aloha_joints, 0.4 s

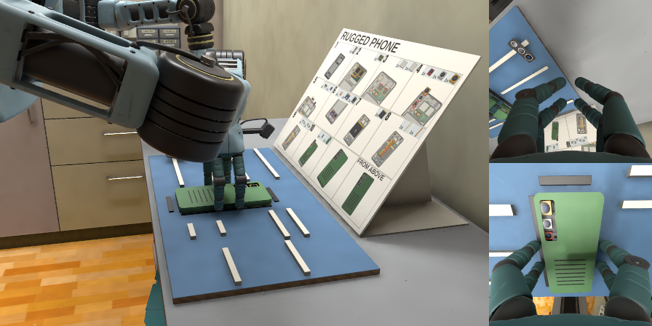R joints 68 18 -86 95 -111 90 -14, 418 -2 31, 0 0 -100, 1 -100 0, 85, tips 19 -51 131, 19 50 131, -19 50 131, -19 -50 131. L joints 48 70 -49 116 -103 89 101, 446 296 115, 12 -7 -99, 50 87 -1, 12, tips 19 14 131, 19 -14 131, -19 -14 131, -19 14 131. Torso joints 758. Base. Camera 264 -749 384, 23 90 -36, 97 -24 2
[0.844, 1.220, -0.852, 2.023, -1.793, 1.549, 1.756, 0.11, 0.019, 0.014, 0.131, 0.019, -0.014, 0.131, -0.019, -0.014, 0.131, -0.019, 0.014, 0.131, 1.183, 0.310, -1.494, 1.662, -1.940, 1.562, -0.239, 0.76, 0.019, -0.051, 0.131, 0.019, 0.050, 0.131, -0.019, 0.050, 0.131, -0.019, -0.050, 0.131, 0.758, 0.000, 0.000, 0.000]

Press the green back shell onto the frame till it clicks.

[0.844, 1.220, -0.852, 2.024, -1.793, 1.549, 1.756, 0.11, 0.019, 0.014, 0.131, 0.019, -0.014, 0.131, -0.019, -0.014, 0.131, -0.019, 0.014, 0.131, 1.196, 0.313, -1.483, 1.678, -1.927, 1.579, -0.232, 0.77, 0.019, -0.051, 0.131, 0.019, 0.051, 0.131, -0.019, 0.051, 0.131, -0.019, -0.051, 0.131, 0.758, 0.000, 0.000, 0.000]
